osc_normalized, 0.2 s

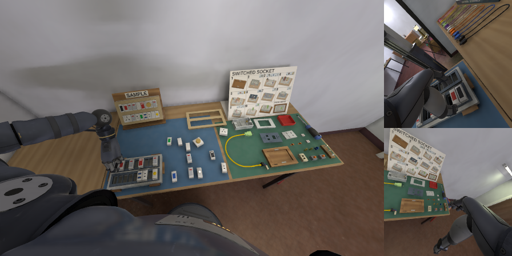R 359 -470 352, 0 0 -100, 97 -25 0, 96, tips 15 -12 123, 21 106 124, 4 106 125, -13 107 122, -28 104 102. L 271 417 74, 1 -2 -100, 92 40 0, 54, tips 15 -12 124, 24 -81 126, 7 -81 126, -10 -42 59, -21 -40 54. Base. Camera 121 17 656, 59 14 -80, 23 -97 0

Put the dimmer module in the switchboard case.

[0.000, 0.000, 0.000, 0.000, 0.000, 0.000, -1.00, 0.000, 0.000, 0.000, 0.000, 0.000, 0.000, 0.000, 0.000, 0.000, 0.000, 0.000, 0.000, 0.000, 0.000, 0.000, 0.166, -0.261, 0.038, 0.001, -0.003, 0.078, -0.13, 0.000, 0.000, 0.000, 0.000, 0.000, 0.000, -0.006, -0.004, 0.000, 0.000, 0.010, 0.018, -0.004, -0.002, 0.006, 0.000, 0.000, 0.000]
